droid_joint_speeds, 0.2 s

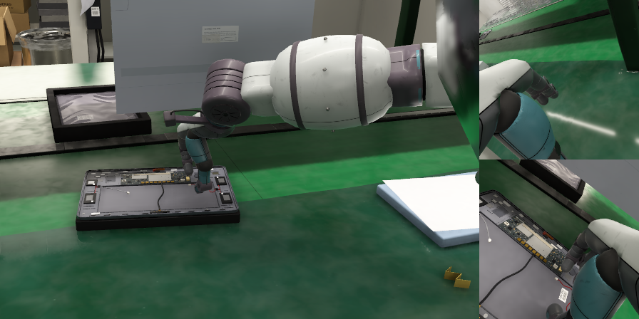R joints -23 99 47 94 57 -59 69, 731 -709 47, 2 -2 -100, 71 -71 3, 33, tips 21 22 143, 23 96 145, 9 54 92. L joints 128 17 -74 97 57 -98 74, 782 -119 250, 0 0 -100, -100 0 0, 119, tips 22 14 152, 30 -130 154, 6 -130 154. Torso joints 278. Camera 272 118 534, 36 -83 -42, -91 -42 5

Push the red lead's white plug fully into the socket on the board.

[0.00, 0.12, -0.02, 0.00, 0.03, -0.31, 0.45, 0.68, 0.000, 0.000, 0.000, 0.000, 0.000, 0.000, 0.000, 0.000, 0.000, 0.00, 0.00, 0.00, 0.00, 0.00, 0.00, 0.00, 0.00, 0.000, 0.000, 0.000, 0.000, 0.000, 0.000, 0.000, 0.000, 0.000, -0.001]
